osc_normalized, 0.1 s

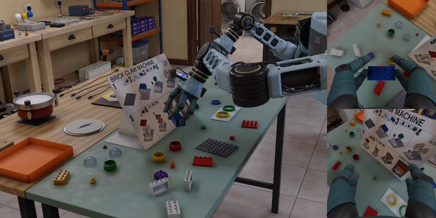R 440 -362 259, 66 22 -72, 31 -95 0, 112, tips 19 -66 131, 19 66 131, -19 66 131, -19 -66 131. L 548 17 191, 54 20 -82, 34 -94 0, 43, tips 19 30 131, 19 -30 131, -19 -36 132, -19 37 132. Base. Camera 457 1253 669, 9 -93 -35, -100 -9 -4

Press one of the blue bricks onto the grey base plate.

[0.000, 0.000, 0.000, 0.000, 0.000, 0.000, -1.00, 0.000, 0.000, 0.000, 0.000, 0.000, 0.000, 0.000, 0.000, 0.000, 0.000, 0.000, 0.000, 0.000, 0.000, 0.000, 0.000, 0.000, 0.000, 0.22, 0.000, 0.000, 0.000, 0.000, 0.000, 0.000, 0.000, 0.007, -0.006, 0.000, -0.006, -0.006, -0.049, -0.161, 0.026]
